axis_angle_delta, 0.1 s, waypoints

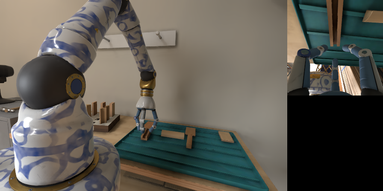R 443 -53 66, -21 -3 -98, -38 -92 11, 45, tips 0 -31 147, 27 15 146, -26 15 146. Base. Camera -142 -261 314, 93 34 -15, 35 -94 3

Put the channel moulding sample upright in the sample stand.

position: 0.0 0.0 -2.7; rotation: 0.21 0.40 0.89 0.1; gripper: 4.4; thumb: 0.0 0.0 0.0; index: 0.0 0.0 0.0; middle: 0.1 0.0 0.0
base: 0.0 -0.1 0.0
